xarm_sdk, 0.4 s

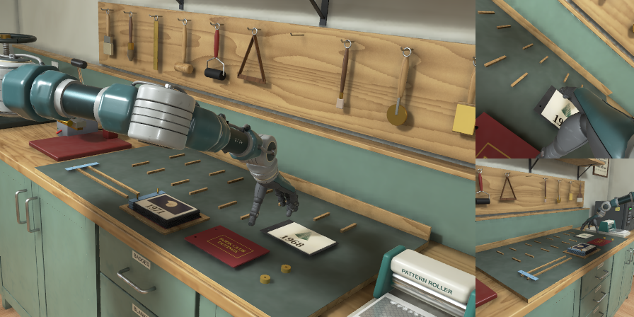R 379 -624 92, 0 7 -100, 91 -41 -3, 96, tips 15 -13 123, 24 127 113, 4 127 121, -15 127 112, -27 77 109. Base. Camera -765 -839 612, 92 24 -31, 27 -96 6
arm.set_servo_cartesian([379.0, -624.3, 92.2, -178.4, -3.4, 65.4])
arm.set_gripper_position(850)
arm.move_thumb(15.1, -12.6, 122.8)
arm.move_index(23.7, 127.0, 112.9)
arm.move_middle(3.7, 126.9, 120.5)
arm.move_ring(-14.5, 127.1, 112.5)
arm.move_little(-27.4, 76.7, 108.8)
base.move(0.0, 0.0, 0.0)

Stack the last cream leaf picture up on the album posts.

arm.set_servo_cartesian([411.2, -704.0, 69.0, -180.5, -2.2, 63.7])
arm.move_thumb(15.1, -12.6, 123.1)
arm.move_index(23.7, 127.2, 113.2)
arm.move_middle(3.9, 126.3, 121.2)
arm.move_ring(-14.5, 127.2, 112.4)
arm.move_little(-28.2, 76.2, 108.6)
base.move(0.1, 0.2, 0.0)
